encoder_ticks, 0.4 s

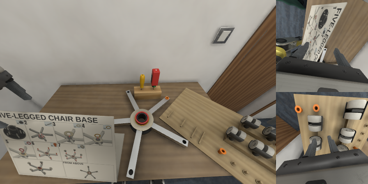R joints 62 96 -81 81 -83 72 103, 297 -615 121, 0 1 -100, -88 48 1, 37. L joints 104 93 -79 131 -74 109 137, 269 360 304, 0 0 -100, 99 12 0, 84. Torso joints 435. Base. Head 0 46. Camera 121 0 529, 69 0 -72, 0 -100 0
2757,3144,1122,2968,1098,2868,3215,37,3228,3110,1152,3541,1210,3289,3612,84,435,0,0,2048,2049,2572

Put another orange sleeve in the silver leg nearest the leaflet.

2825,3153,1039,2800,1148,2877,3093,37,3228,3110,1152,3540,1210,3290,3611,84,435,0,0,2048,2049,2572
